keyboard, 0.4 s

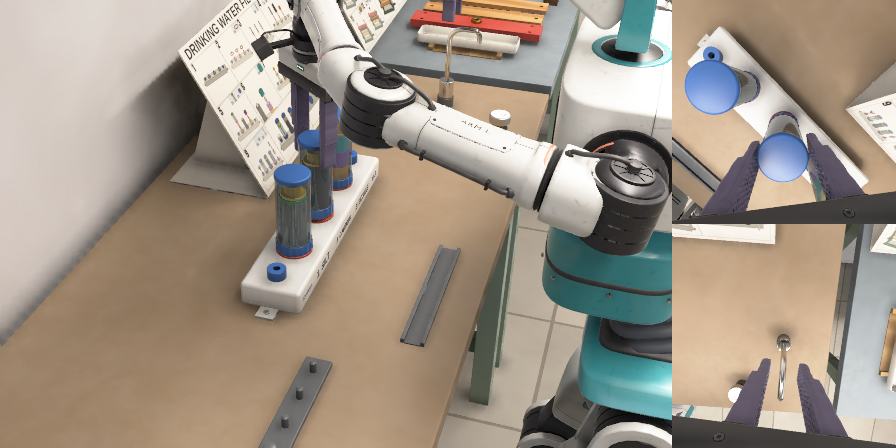R 230 741 1840, 0 100 0, 38 0 93, 36. L -33 787 1369, 0 100 0, -59 0 81, 60. Base. Camera 1807, 0 56 83, 100 0 0

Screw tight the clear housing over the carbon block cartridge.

L> f1 e2 x14
